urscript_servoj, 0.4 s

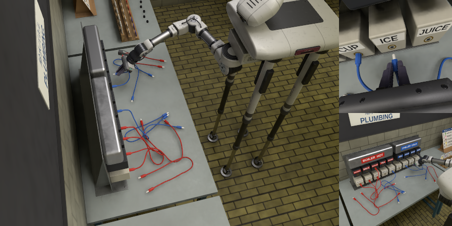R joints 77 95 -100 97 -106 40 29, 851 -265 83, 68 -1 -74, 1 -100 2, 12. Torso joints 663. Base. Camera 936 1148 1640, -17 -55 -82, -97 25 3
servoj([1.3499, 1.6648, -1.7463, 1.6900, -1.8510, 0.7028, 0.5021])
rq_move(227)
set_torso([0.663])
set_base([0.000, 0.000, 0.0000])

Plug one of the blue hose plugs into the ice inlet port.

servoj([1.3303, 1.6611, -1.7472, 1.6747, -1.8737, 0.7067, 0.5334])
rq_move(254)
